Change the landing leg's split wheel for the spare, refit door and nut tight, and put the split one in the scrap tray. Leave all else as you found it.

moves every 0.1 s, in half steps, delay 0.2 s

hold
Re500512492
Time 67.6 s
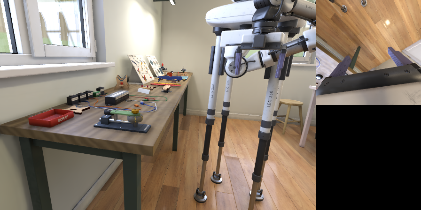C515 R582513401499600500576500435110e666474429

Re500526482
hold
Re500512492
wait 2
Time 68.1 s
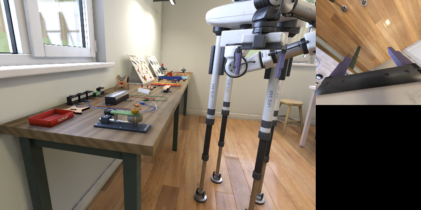C515 R582513401499600500576500435110e666477426

hold
B502503496
B508508487
B515514475
B521520464
B527526454
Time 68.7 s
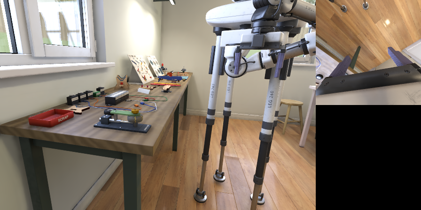C515 R579513399499600499575500434110e662478421

B532531446
B536534439
B539536434
B541537431
B542538430
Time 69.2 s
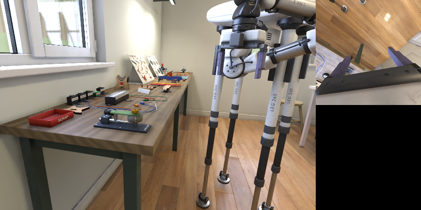C515 R556513390499600500561500420110e641478394

B541538431
B539537434
B537534438
B533531444
B528527452
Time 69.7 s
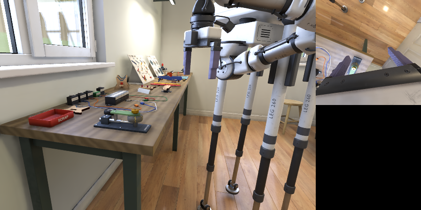C515 R524513386499600500538500408110e607478368

B523522461
B517516471
B510509482
hold
hold
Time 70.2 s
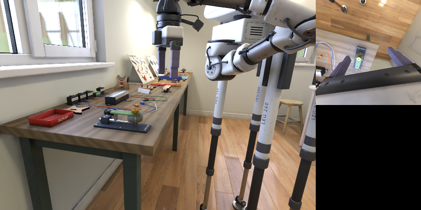C515 R504513387499600500524500403110e587478358

hold
hold
hold
hold
R490504505500504500460
R475510513500508500460
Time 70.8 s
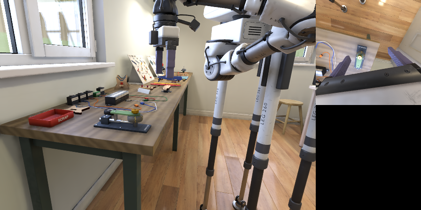C515 R504513388499600500523500403110e587478358

R454520524500512500460
R439530531500516500500
R431544535500518500460
R431554535500518500460e419506491
R442564531500516500472
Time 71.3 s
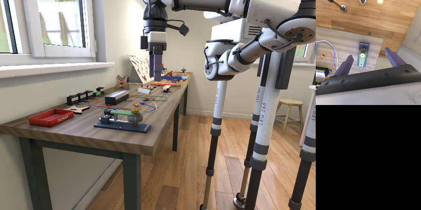C515 R493518393499600500513500401079e572478355

R454570524499516501500
R471568514499516501500
R483556509500512500500
R493538505500506500500
R499524501
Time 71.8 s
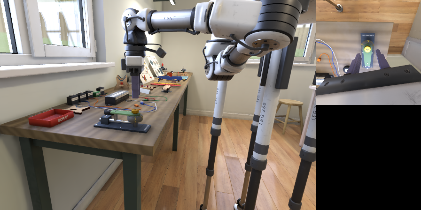C515 R481536399500600500498500400043e558484353

hold
hold
R500500500
hold
hold
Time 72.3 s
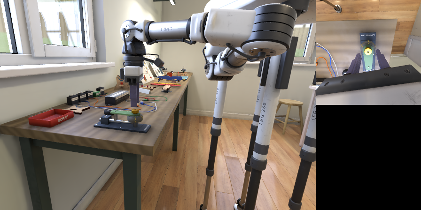C515 R481540400500600500497500400043e558486353

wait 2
R500508500500500500492
R499516501
R499526501
R499530501
R500524500
R500516500
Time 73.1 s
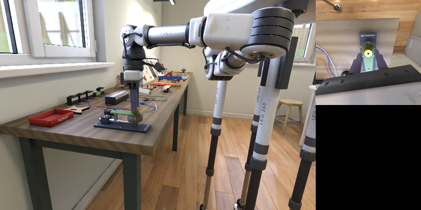C515 R480545400500600500497500400035e557488352

hold
hold
R500500500500500500464
hold
hold
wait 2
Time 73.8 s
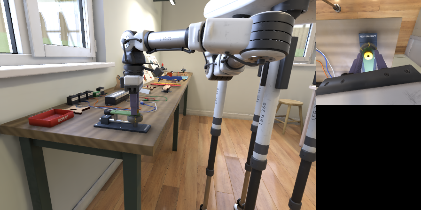C515 R480547400500600500497500400035e557489352

hold
hold
hold
R500500500500456500500e503480506
R499500499500414500500
R499500499499396501500
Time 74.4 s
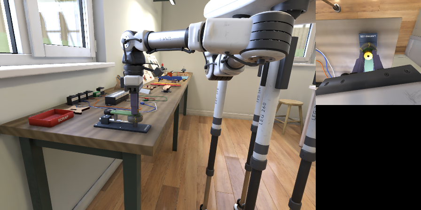C515 R480547400500600500509500400023e557488353

R499500499499396501500
R499500499499394501500
R499500499497394500500e500496500
R499500499497396500500
R499500499497396500500e499502499
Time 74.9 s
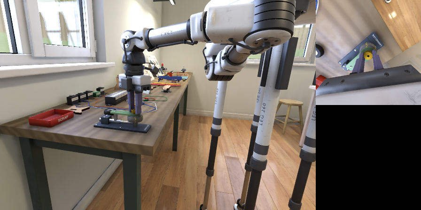C515 R480547400500600501587500451023e558482354

R499500499497394500500e500504497
R499500499497394500500
R500500500497396500500e499494501
R499498499497396500500e499502499
R499500499499394501500e500498500
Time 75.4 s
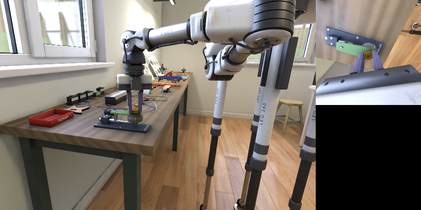C515 R480547400500600500589500545023e558481355

R500500500499394501500e499506499
R500500500499394501500
R500498500499394501500e500488506
R499500499497396500500e501500499
R499498499497396500500e500498500
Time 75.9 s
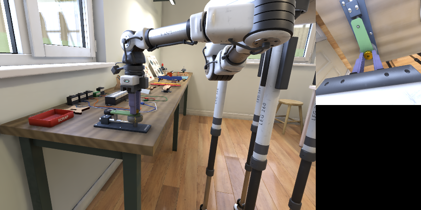C515 R480547400500600501512499599023e558480355

R500500500497394500500e500500500
R500500500497394500500e497502500
R500500500497396500500e499496501
R500500500497396500500e496504499
R499500499496394499500
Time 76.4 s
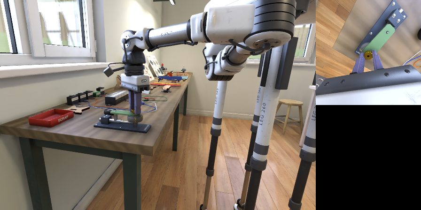C515 R480547400500600501425499566023e558481354

R500500500499394499500e497484506
R500500500499394499500e497502500
R499498499499396499500e499498501
R499498499499396499500
R499498499499402499510
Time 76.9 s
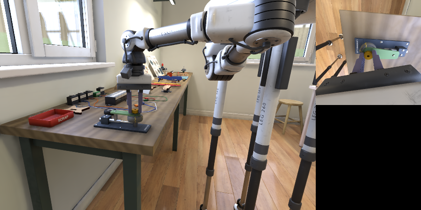C515 R480547400500600501403500475023e558481355

R500498500499438499508
R500498500499476499500
hold
hold
hold
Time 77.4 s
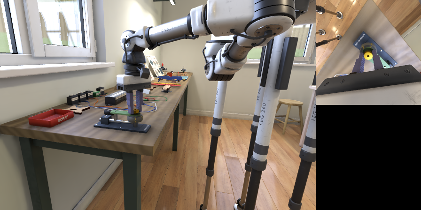C515 R480547400500600500426500433031e558475357

hold
hold
R500502500500546500500e499524489
R500502500500594500500
R500500500500612500500
R500500500501612499500
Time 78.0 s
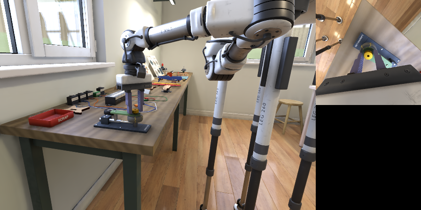C515 R480547400500600500408500461031e558479355

R500500500501612499500e495542488
R500500500501612499500
R500500500500612500500
R500500500500612500500
R500500500501612499500
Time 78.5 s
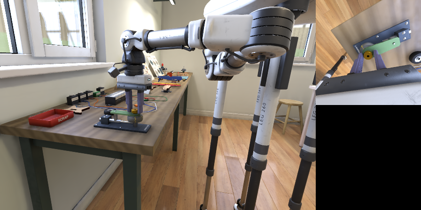C515 R480547400500600500420500560031e557489352

R500502500501612499500
R501502501503612500500e497536494
R501500501503612500500
R500500500500612500500
R500500500500612500500
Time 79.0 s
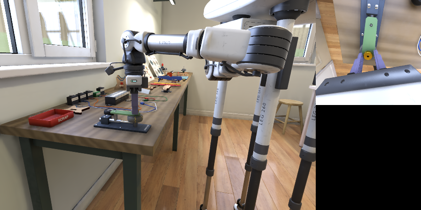C515 R481547400500600500512500599031e556497351

R500500500501612499500
R500500500501612499500e499508499
R499500499500612500500e503492500
R501500499500612500500
R501500499501612499500
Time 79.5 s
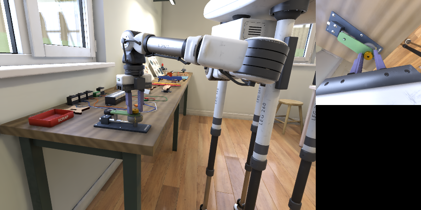C515 R480547400500600500592500540031e555500351

R500500500501612499500e503492500
R499500501501612499500e503486500
R500500500500612500500
R499500499501612499500
R500500500501612499500e503490500
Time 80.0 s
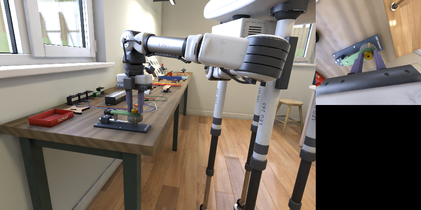C515 R481547400500600500581500441031e555501350

R500500500501612499500e506484500
R500500500500612500500
R499500501503612500500
R500500500501606499500
R500500500500566500500
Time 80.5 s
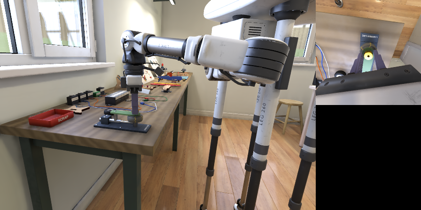C515 R480547400500600500490500401031e554503350

R500500500500524500500
hold
R500500500500500500469
hold
hold
hold
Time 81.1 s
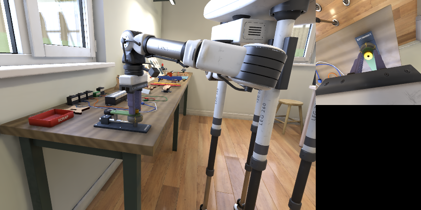C515 R480547400500600500461500408031e554504350

hold
hold
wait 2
R500500500500454500500
R500500500499408501500
R500500500499390501500
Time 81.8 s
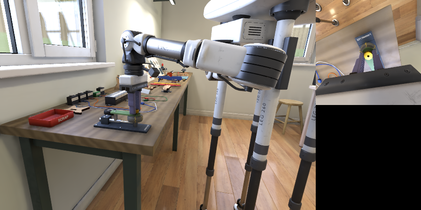C515 R480547400500600500473500404023e554504350

R500500500499388501500
R500500500497388500500
R500500500497388500500
R500500500497388500500
R500500500497388500500
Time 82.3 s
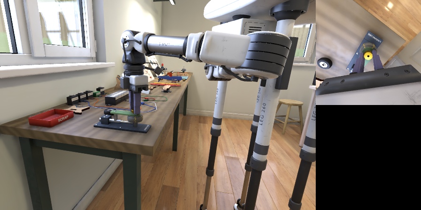C515 R480547400500600501569501428023e556497351

R500500500497390500500
R500500500499390499500
R500500500499388499500
R501500499499388499500
R501500499500388500500
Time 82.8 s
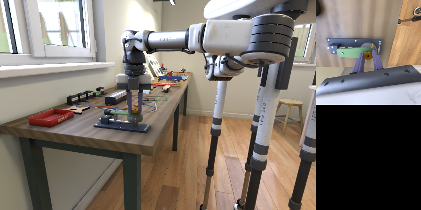C515 R480547400500600500597500522023e557489352

R501500499499388501500
R500500500497388500500
R500500500497388500500e499486504
R500500500497388500500e500496500
R500500500499388501500e500502500
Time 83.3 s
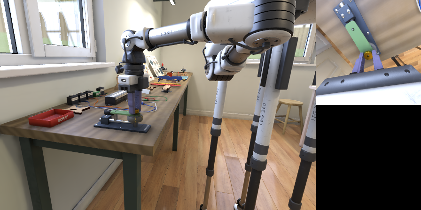C515 R480547400500600500530500595023e558481355

R500500500497388500500e499502499
R500500500497388500500
R500500500497390500500e500498500
R501500499497390500500e500500500
R500500500497388500500e499504499
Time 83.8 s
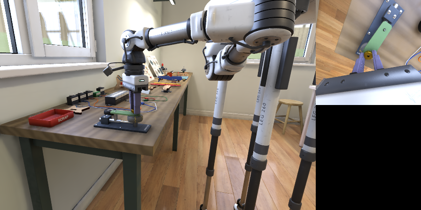C515 R480547400500600501433499574023e558481355

R500500500497388500500e499502499
R500500500499388499500
R501500499499388499500e496498502
R501500499499388499500e497502500
R501500499499396499510
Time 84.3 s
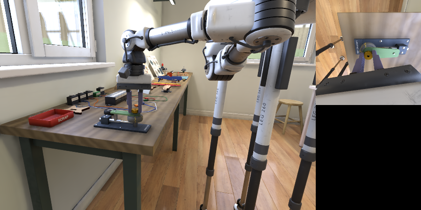C515 R480547400499600500402500480023e558481355

R501500499499434499508
R501500499499476499500
hold
hold
hold
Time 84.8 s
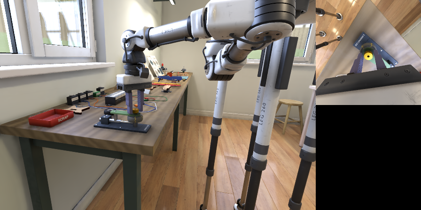C515 R481547400500600500424500435031e559478356

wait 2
R499500501500546500500
R499500501501592499500e495536488
R500500500501610499500
R499500499500612500500
R500500500500612500500
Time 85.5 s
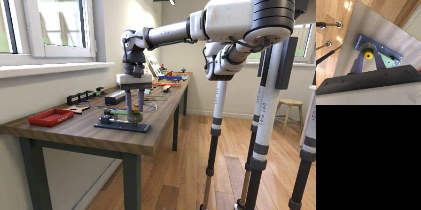C515 R480547400500600500404500474031e558483354

R500500500501612499500
R500500500501612499500e495540490
R500500500503612500500
R501502501501612499500
R501500501500612500500
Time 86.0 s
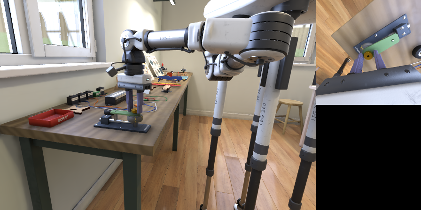C515 R480547400500600500429500570031e556493351

R499500501500614500500
R500500500501612499500
R500500500501612499500
R500500500503612500500
R500500500503612500500e500504500
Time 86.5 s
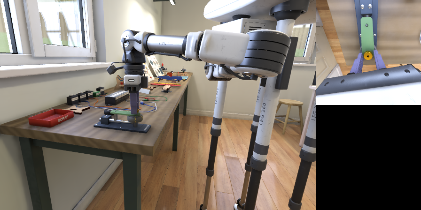C515 R481547400500600500525500597031e555500351

R500500500500612500500e503492500
R501500499500612500500
R500500500501612499500e499510499
R499500499501612499500e503490500
R500500500500612500500
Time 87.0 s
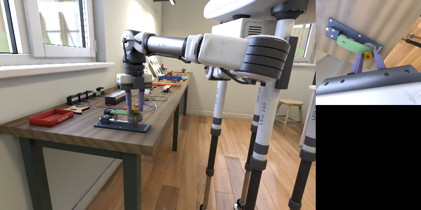C515 R481547400500600500596500527031e555501350

R500500500500612500500
R500500500501612499500e499510499
R499500499501612499500e506484500
R500500500501612499500
R500500500500612500500
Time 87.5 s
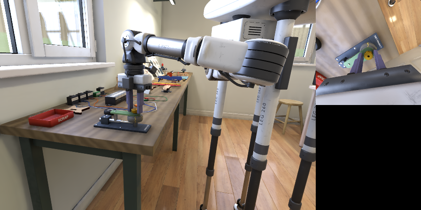C515 R480547400500600500572500431031e555500351

R500500500500612500500
R500500500501612499500
R500500500501606499500
R499500501500566500500
R500500500500524500500
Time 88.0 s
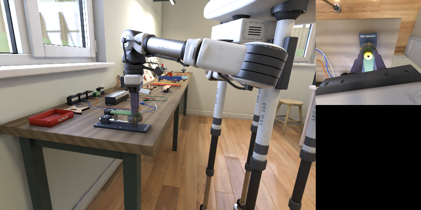C515 R480547400500600500477500403031e554505350

R500500500
R500500500500500500469
hold
hold
hold
hold
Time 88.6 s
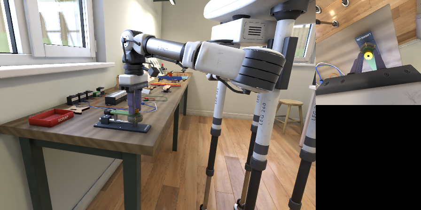C515 R480547400500600500458500409031e554506350

hold
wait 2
R500500500500454500500
R500500500500408500500
R500500500499388501500
R500500500499388501500
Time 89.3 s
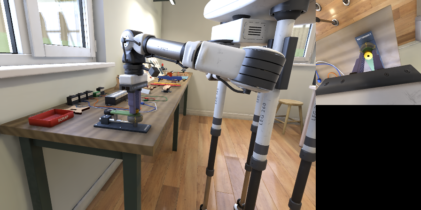C515 R480547400500600500480500402023e554504350

R500500500499388501500
R500500500497388500500
R501500501497388500500
R501500501497388500500
R501500501499388499500
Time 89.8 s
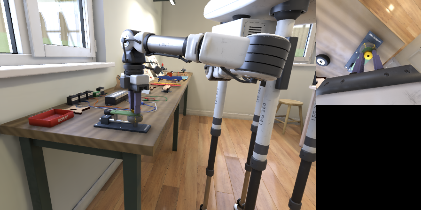C515 R480547400500600500575500433023e556497351

R501500501500388500500
R500500500499388499500
R500500500499388499500
R500500500499388501500
R500500500497388500500
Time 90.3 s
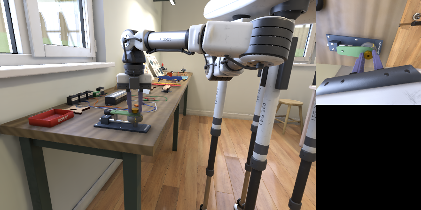C515 R480547400500600500595500531023e557489352

R500500500497388500500
R500500500499388501500
R500500500499388501500e502488504
R500500500497388500500e499496501
R500500500497388500500e497502500
